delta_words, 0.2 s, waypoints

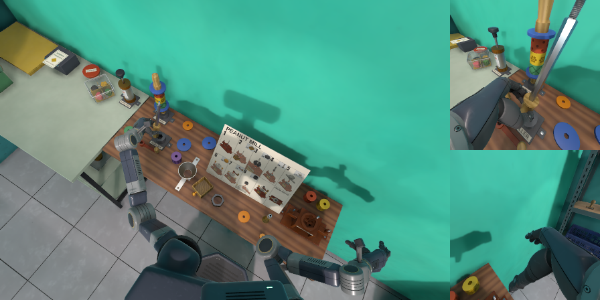R 612 982 100, 20 81 55, 98 -19 -8, 96, tips 15 -12 123, 21 106 124, 4 106 125, -13 107 122, -28 104 102. L -237 1120 627, 54 80 24, 45 -3 -89, 23, tips 15 -28 124, 23 -67 125, 7 -66 125, -11 -43 56, -22 -42 51. Base. Camera 1245, 8 90 43, 100 -9 0

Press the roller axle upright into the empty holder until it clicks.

R right 0 tipaway 0 L right 3 down 7 away 2 tipaway 3 ccw 6 tipright 6 close 15t502476492i498512496m499512495r500500500l501501501 B500500500
